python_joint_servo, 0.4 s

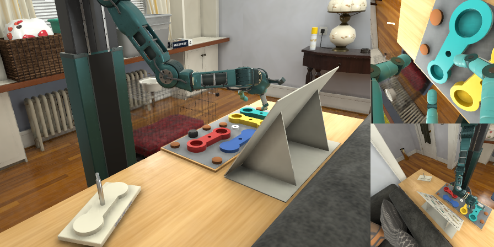R joints -25 27 69 75 -73 117, 442 385 97, -25 59 -77, -14 -81 -58, 79, tips 0 -48 152, 41 24 152, -41 24 152. Torso joints 632. Base. Camera 1026 -680 490, -63 67 -38, 74 67 -5
arm.servo_j([-0.440, 0.479, 1.200, 1.304, -1.272, 2.050])
arm.gripper.move(0.079)
arm.move_thumb(0.000, -0.048, 0.152)
arm.move_index(0.041, 0.024, 0.152)
arm.move_middle(-0.041, 0.024, 0.152)
torso.move(0.632)
base.move(0.000, 0.000, 0.000)

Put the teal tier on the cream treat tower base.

arm.servo_j([-0.617, 0.561, 1.241, 0.784, -1.330, 2.228])
